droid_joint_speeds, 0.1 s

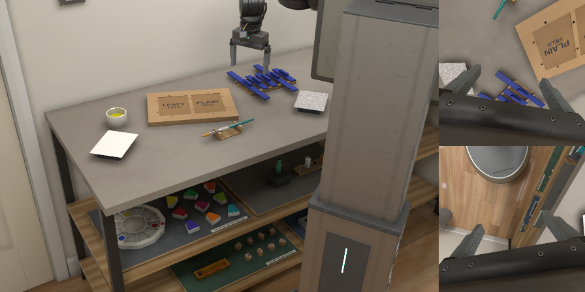R joints 101 -20 -125 113 -50 -4 -142, 314 41 945, 0 0 -100, 0 100 0, 110. L joints 97 7 118 121 62 -8 143, 332 505 964, 0 0 -100, 5 100 0, 110. Torso joints 845. Base. Camera -1079 -151 1661, 73 40 -55, 48 -88 0

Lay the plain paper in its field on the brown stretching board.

[0.00, 0.01, 0.00, 0.00, 0.00, 0.00, -0.01, 0.00, -0.09, 0.22, -0.05, 0.03, 0.08, -0.07, -0.86, 0.00, 0.000, 0.000, 0.000, 0.00]
